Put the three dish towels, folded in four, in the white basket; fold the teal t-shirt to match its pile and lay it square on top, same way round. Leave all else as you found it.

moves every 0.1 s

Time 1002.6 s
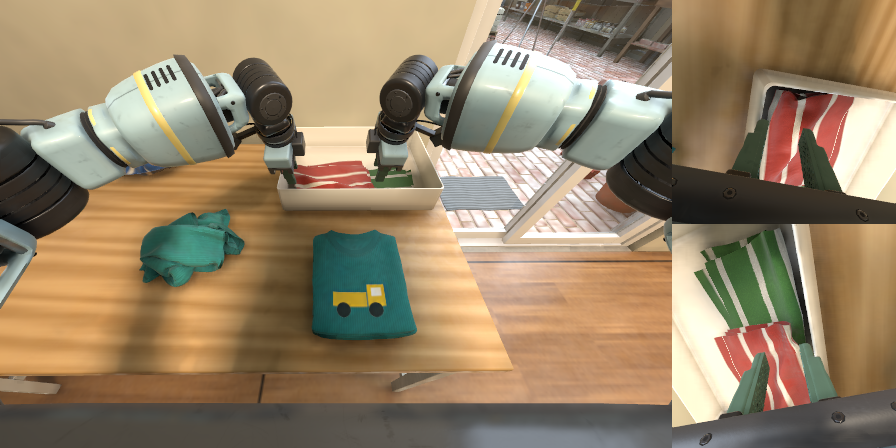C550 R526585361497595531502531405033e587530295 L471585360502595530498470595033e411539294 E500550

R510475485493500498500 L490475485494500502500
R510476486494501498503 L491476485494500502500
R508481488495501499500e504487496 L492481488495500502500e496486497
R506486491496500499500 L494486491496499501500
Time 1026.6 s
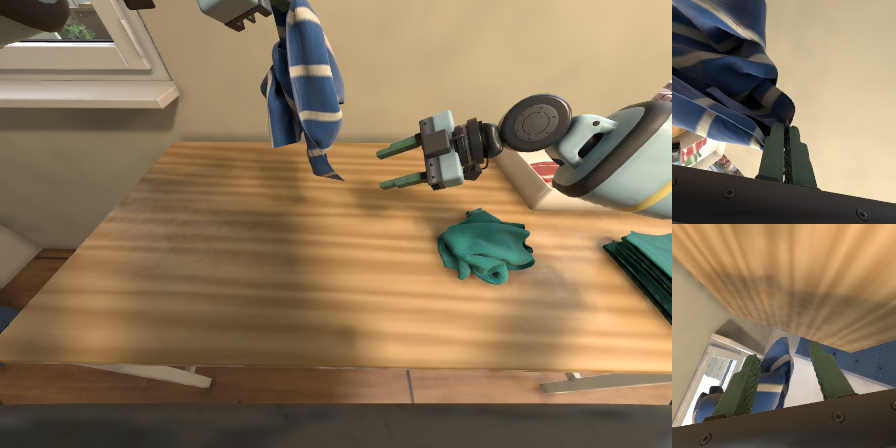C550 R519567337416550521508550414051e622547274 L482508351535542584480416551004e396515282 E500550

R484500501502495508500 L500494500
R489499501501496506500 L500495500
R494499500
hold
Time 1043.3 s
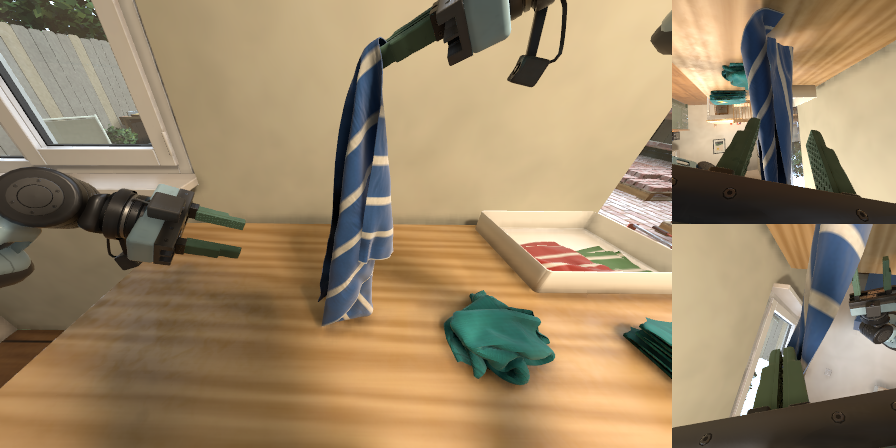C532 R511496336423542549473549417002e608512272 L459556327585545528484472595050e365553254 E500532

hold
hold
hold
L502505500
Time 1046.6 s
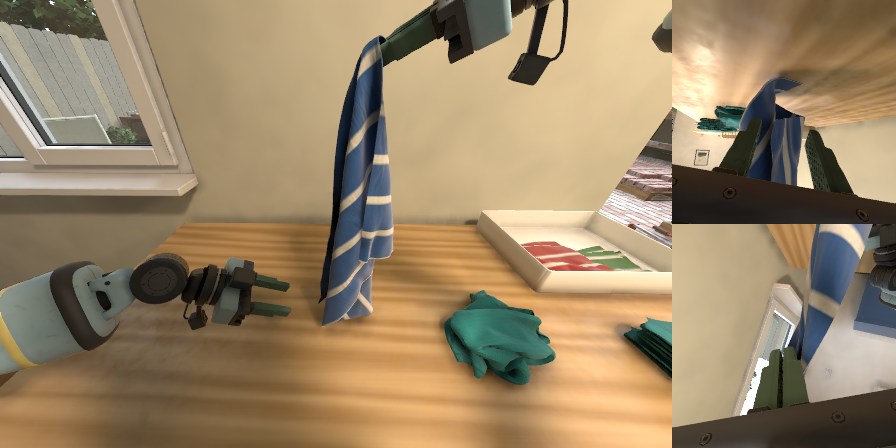C532 R511495336423541549473549417002e608512272 L473596328579554528475487596047e372564263 E500532

L501497492499485497500
L501497491499485497500e492491492
L501498491499486497496e494495493
L501497491499486497500
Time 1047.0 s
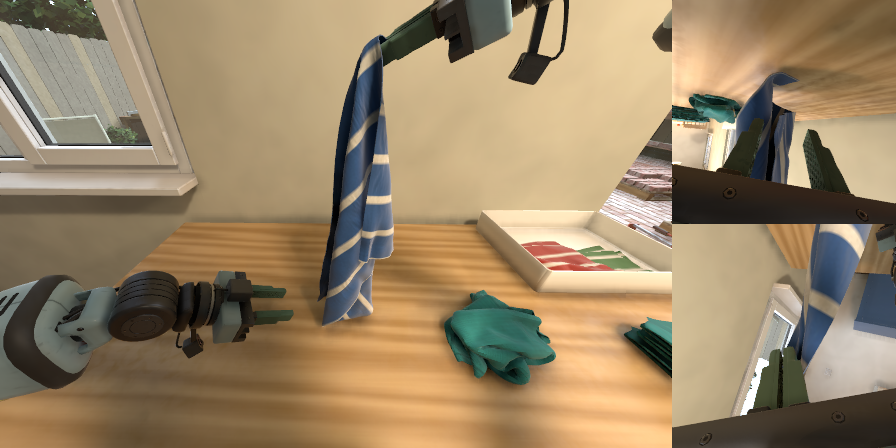C532 R511495336423541549473549417002e608512272 L474595324573552544454489588043e369561259 E500532

L501498491499485497500
L501498492499485497500
L502498494499485498496
L504498496499485498500
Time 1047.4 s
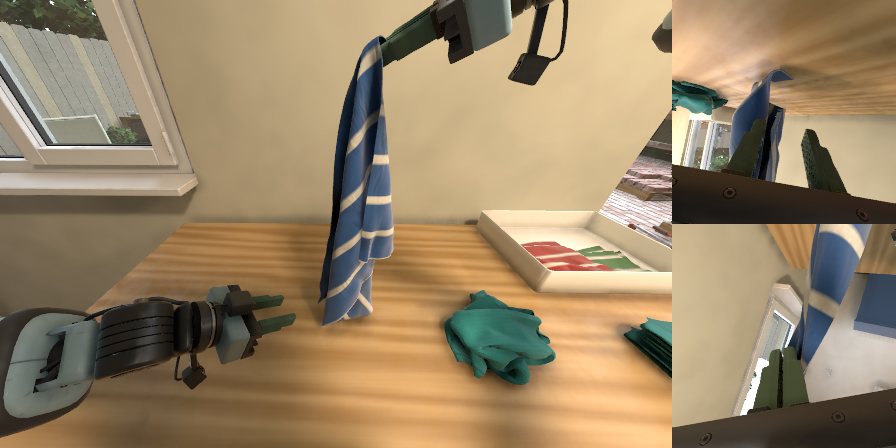C532 R511495336423542549473549417002e608512272 L475594321565550557438492578039e369567257 E500532

L506498498500485497497
L509500500500484497500e516519513
L512501502499484497497
L513501503499485497500
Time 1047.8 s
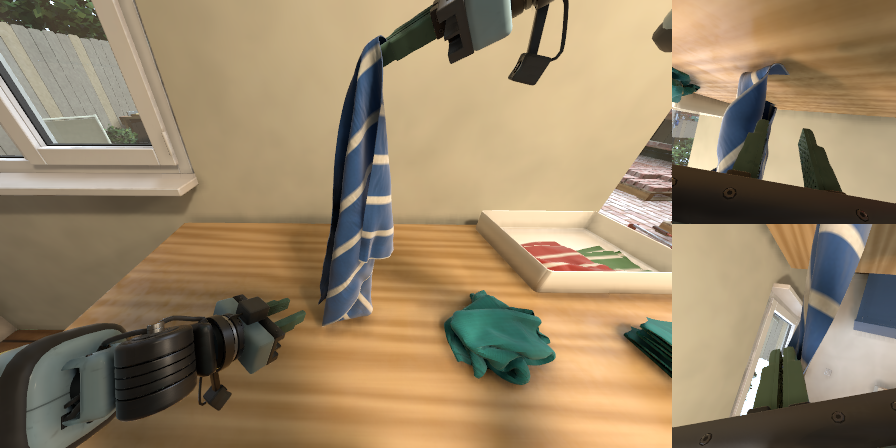C532 R511495336423542549473549417002e608512272 L479594321550548572419496559033e376575262 E500532

L514501503499485497497
L513501503499485498500
L512501503499486498500
L511502503499488498500
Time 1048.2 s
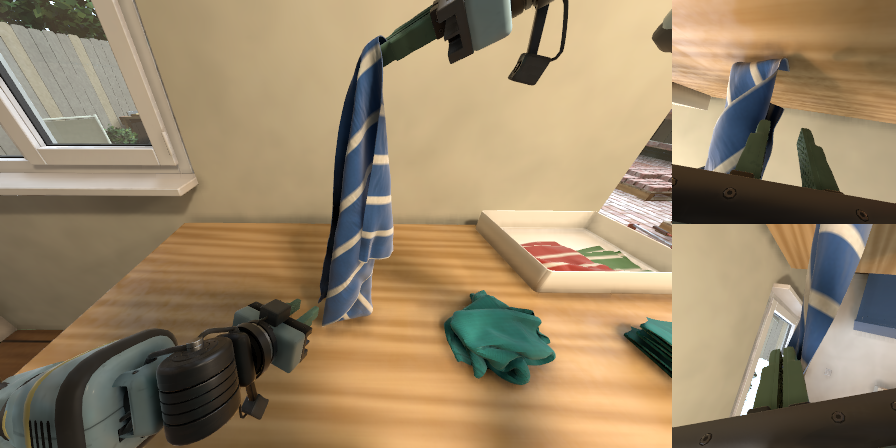C532 R511495336423542549473549417002e608512272 L485595322535548581408500540030e389584270 E500532

L509501502500491499500
hold
L501500500500499500500
hold
hold
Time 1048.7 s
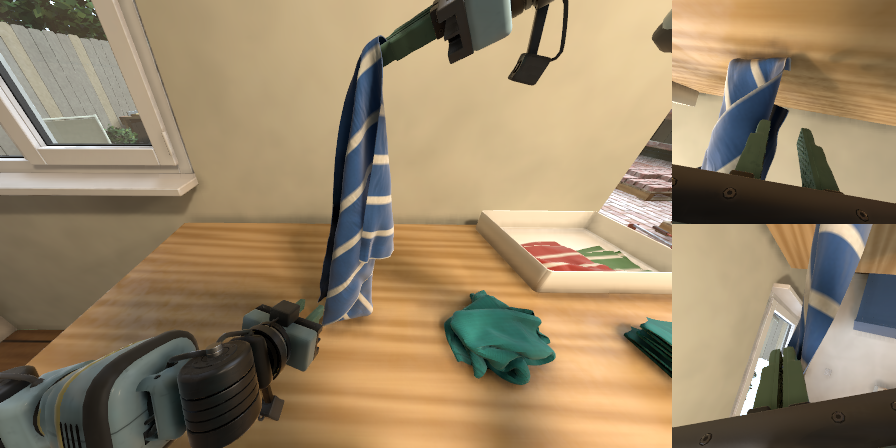C532 R511495336423542549473549417002e608512272 L486595322530547583406500534030e395587273 E500532

L501502502
L502503505
L503504507e501498502
L503505509
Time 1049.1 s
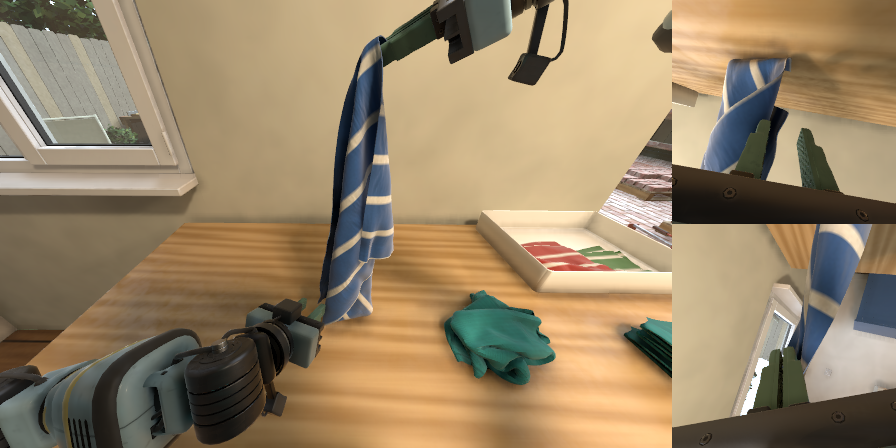C532 R511495336423542549473549417002e608512272 L487596324530547583406500535030e396587273 E500532

L503506510
L503507511
L504506511
L503506510
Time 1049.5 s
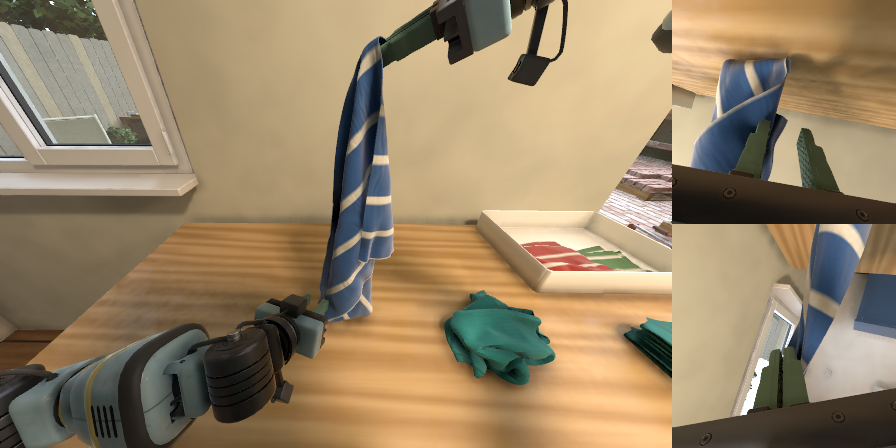C532 R511495336423542549473549417002e608512272 L488598328530547583406500535030e397588274 E500532

L503506510
L504506510
L504506511
L503506510
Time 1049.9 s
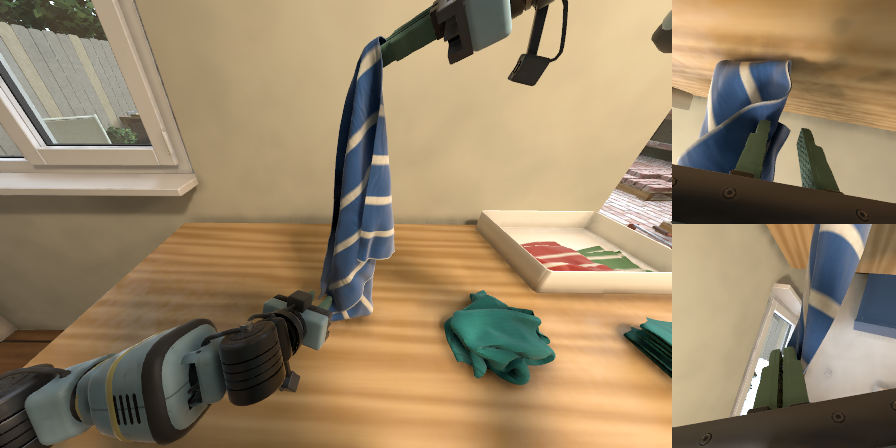C532 R511495336423542549473549417002e608512272 L490601334531547583406500535030e399589275 E500532

L502504508
L502503506
hold
hold
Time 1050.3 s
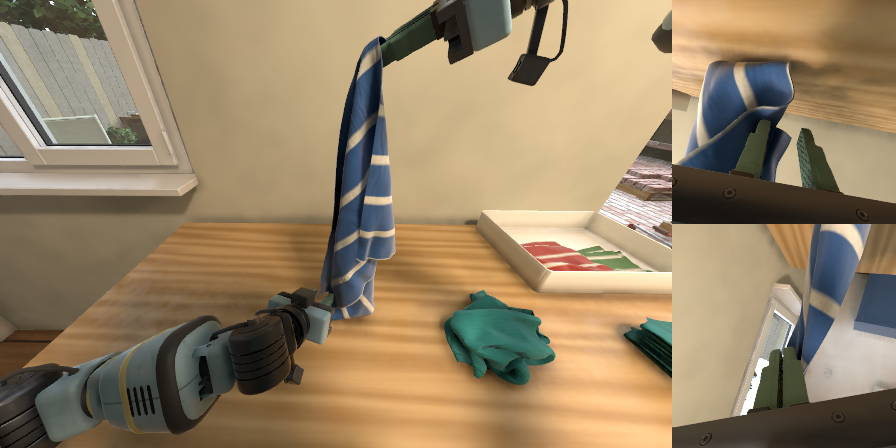C532 R511495336423541549473549417002e608512272 L491603336531547583406500535030e400589275 E500532

hold
hold
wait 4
L499500500500500500484
L499500500500500500470
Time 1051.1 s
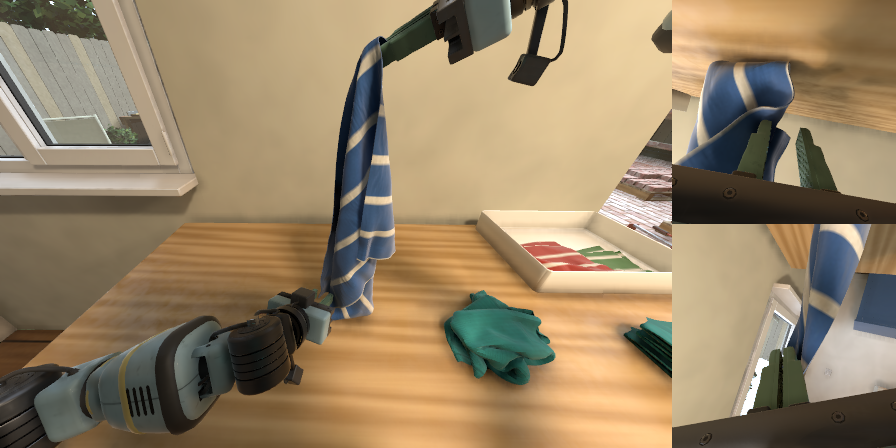C532 R511495336423542549473549417002e608512272 L491603336530547583406500535020e400589275 E500532

hold
hold
hold
hold
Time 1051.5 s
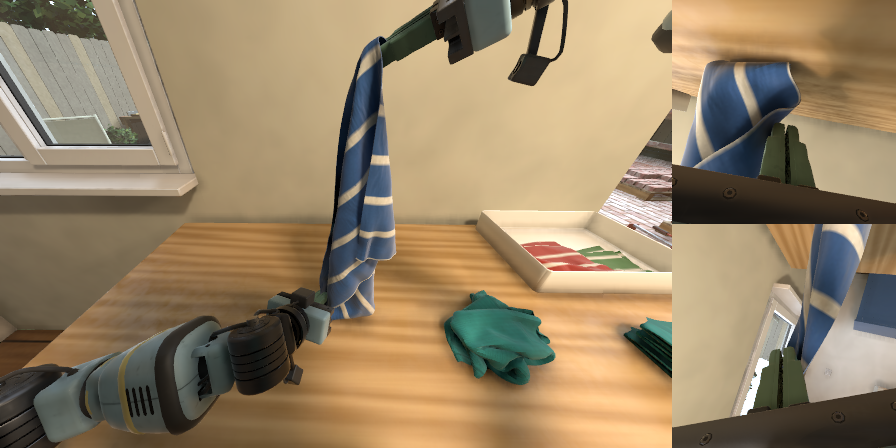C532 R511495336423542549473549417002e608512272 L491603336531547583406500535002e400589275 E500532

hold
hold
hold
hold
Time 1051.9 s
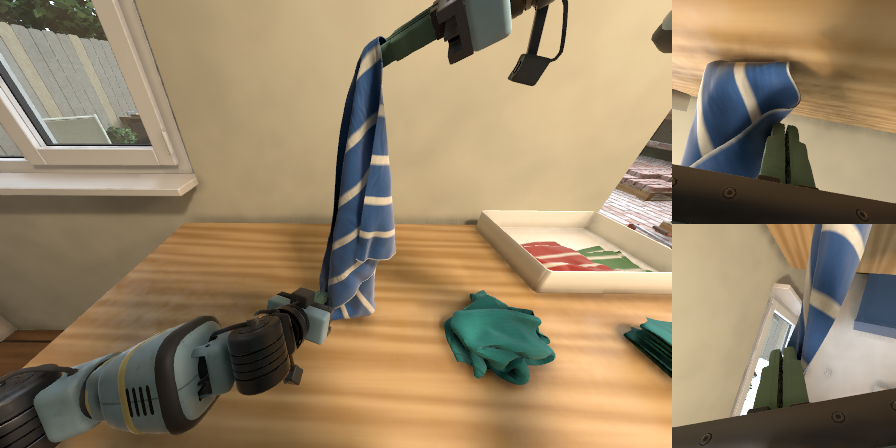C532 R511495336423542549473549417002e608512272 L491603336531547583406500535002e400589275 E500532

hold
hold
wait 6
R501501500500501499500 L495497499500501502500e493492501
R502502500500501498500 L489493498501503504500
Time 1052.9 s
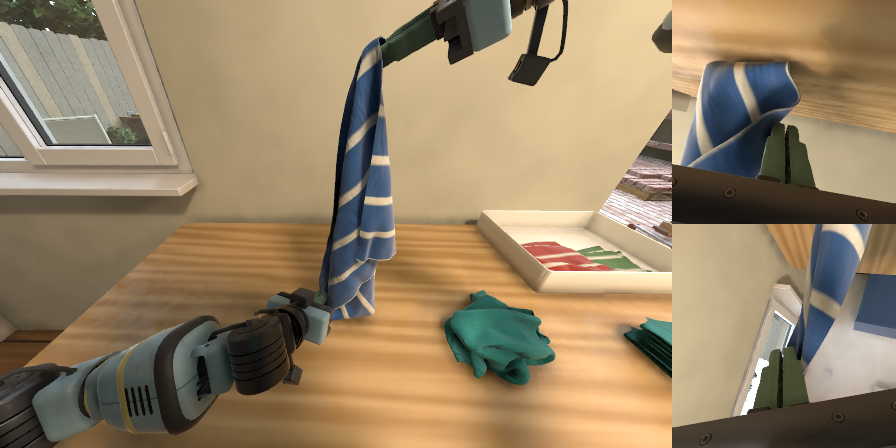C532 R511496336424542549473549417002e608512272 L490602336530548582406499535002e399588275 E500532

R502502500500501497500 L485489498501505506500
R503502500500502496500 L484488498501506507500
R503503501501502496500 L483486497501507508500
R503503501501502496500 L482486497501507509500
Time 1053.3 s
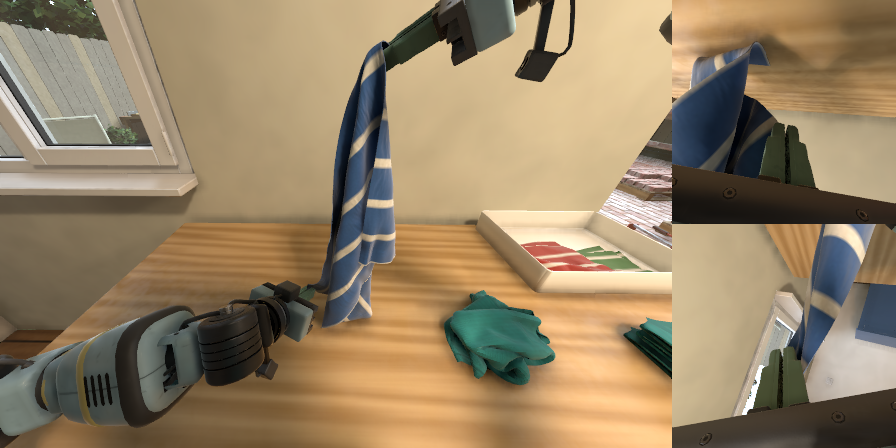C532 R513496336427545551474550418002e608511271 L484598335532549581410491542002e391581274 E500532

R503504500501502496500 L481485497502507509500
R503503500501502496500e499501501 L481486497502507509500
R504503501500502497500 L481486498501507509500
R505504501500502497500 L482485499501506508500
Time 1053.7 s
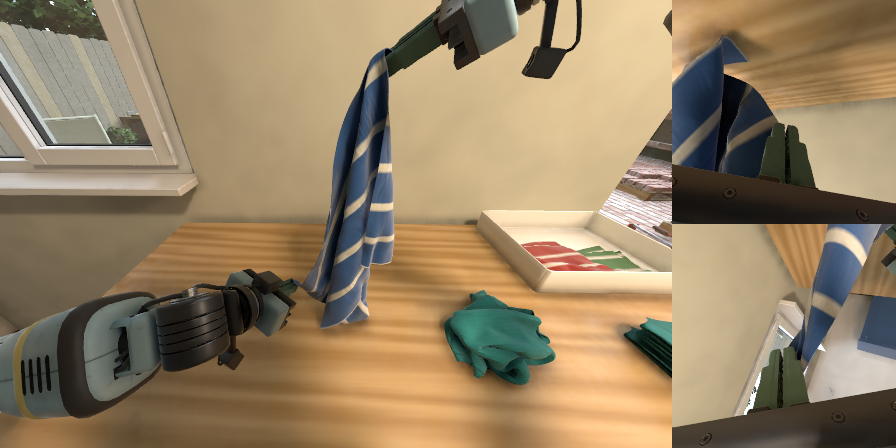C532 R514498336431549554475553419002e608510272 L474591334534553578418477552002e382572271 E500532

R506504501501502497500 L483483500501506507500
R506505501501501497500 L484483501501506507500e485479492
R507505502500501497500 L484483502501506508500e487478493
R507505502500502496500 L484483503502505508500e489481493
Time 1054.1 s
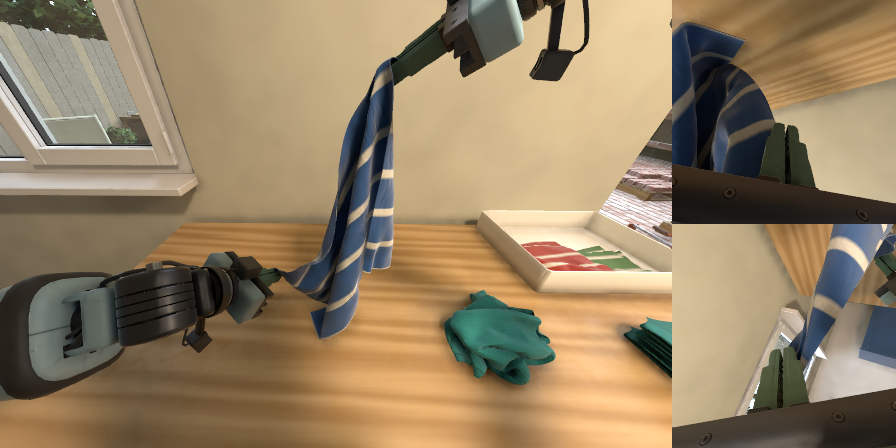C532 R517500337435552555476555420002e609510271 L467583334535555576426467559002e376563267 E500532

R507505502501502497500 L484482504502505507500
R507505502501502497500 L485481503501505506500
R507505502500501497500 L485482503501506507500
R507504501500501497500 L484483503501506508500
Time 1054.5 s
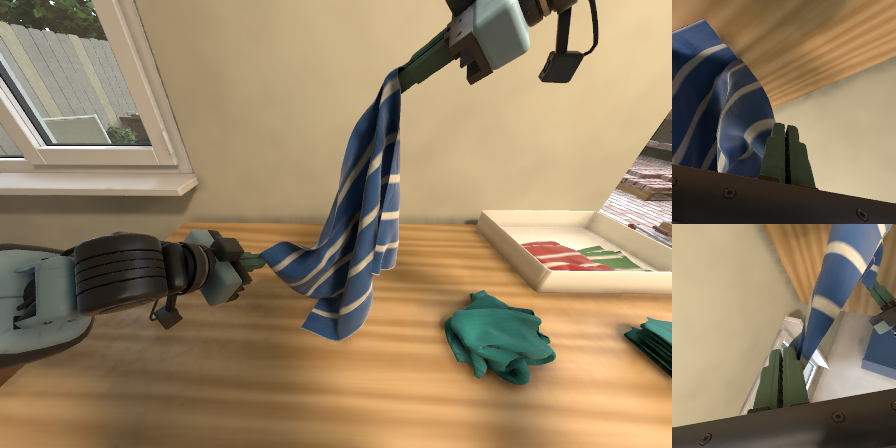C532 R520502337439555557477557421002e610510270 L460575335535557574435459563002e372556263 E500532

R507505502501502497500 L484482504501505507500
R507505502501502497500 L484481504501505507500
R507505502501501497500 L485482503501505507500
R507505502500501496500 L484482503501505507500
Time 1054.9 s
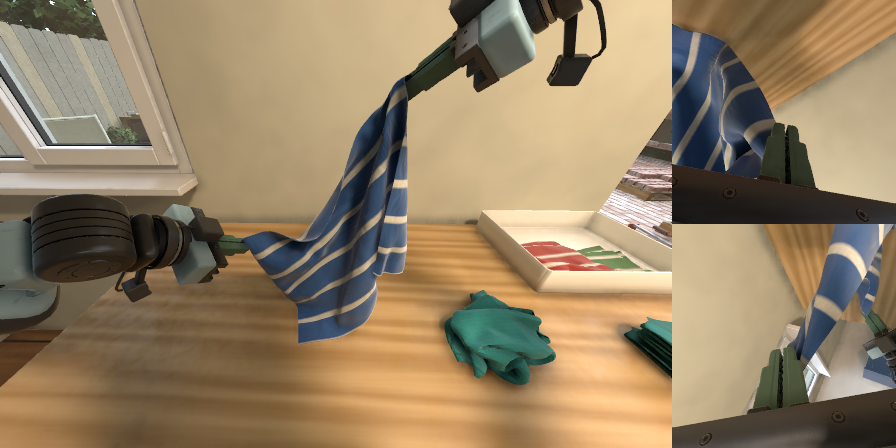C532 R523504338442557559478559422002e611511269 L453566336535560572445452568002e369551260 E500532

R507506502500502497500e501504502 L485482503501506507500
R507505502501502497500e502506503 L486481504502505507500
R509507503501501497500e503507502 L488480505501505506500
R509508504500501498500e503508502 L490479506501504506500
